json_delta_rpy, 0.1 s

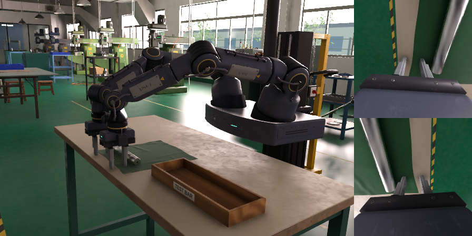R 651 -142 13, 0 0 -100, 99 12 0, 36. L 634 18 13, 0 0 -100, -99 -12 0, 36. Base. Camera 924 1024 410, -44 -87 -22, -89 45 2

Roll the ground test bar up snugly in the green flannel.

{}
